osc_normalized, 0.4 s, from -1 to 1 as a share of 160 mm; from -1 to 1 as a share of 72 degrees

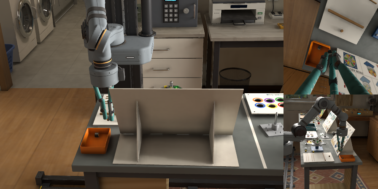R 589 76 889, -1 4 -100, -91 41 2, 17. Base. Camera 1819 334 1593, -89 -10 -45, -9 100 -4

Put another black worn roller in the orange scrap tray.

[0.237, -0.183, -0.096, -0.022, 0.000, -0.070, 0.80, 0.000, 0.000, 0.000]
